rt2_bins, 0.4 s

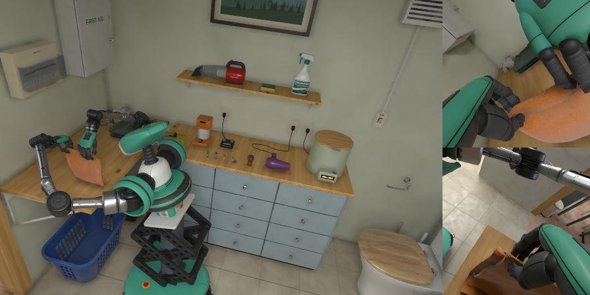R 413 55 1086, 0 -12 -99, -3 99 -12, 5, tips 16 40 122, 20 61 125, 4 60 125, -13 58 122, -28 57 109. L 555 65 1085, 4 -31 -95, -11 94 -32, 2, tips 17 -43 121, 21 -61 126, 4 -59 124, -13 -54 122, -28 -56 109. Base. Camera -540 1129 2011, 20 -83 -52, -95 -30 10

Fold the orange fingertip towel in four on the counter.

0 127 147 106 134 127 128 255 128 128 128 128 128 128 128 128 128 128 128 128 128 128 128 127 147 107 135 128 129 255 128 128 128 128 128 128 128 128 128 128 128 128 128 128 128 128 128 128
